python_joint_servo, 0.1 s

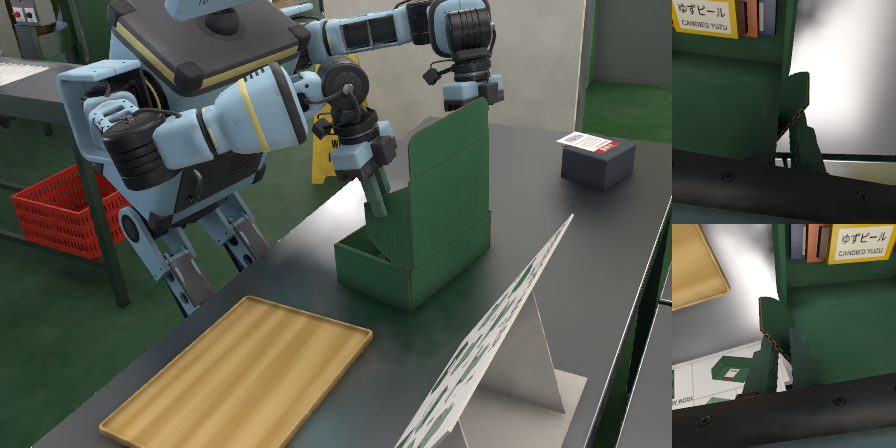R joints 126 30 -81 80 89 -90 43, 622 -147 204, 20 13 -97, -15 98 10, 13. L joints 131 26 -89 76 94 -86 40, 632 135 205, 19 -12 -97, 18 98 -9, 13. Torso joints 369. Base. Camera 1226 -916 710, -59 65 -48, 76 64 -8
right.servo_j([2.201, 0.515, -1.417, 1.404, 1.555, -1.567, 0.756])
right.gripper.move(0.013)
left.servo_j([2.285, 0.460, -1.556, 1.323, 1.649, -1.497, 0.697])
left.gripper.move(0.013)
torso.move(0.369)
base.move(0.000, 0.000, 0.000)

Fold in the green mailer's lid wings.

right.servo_j([2.216, 0.444, -1.445, 1.355, 1.557, -1.638, 0.877])
right.gripper.move(0.010)
left.servo_j([2.295, 0.393, -1.580, 1.278, 1.656, -1.563, 0.817])
left.gripper.move(0.009)
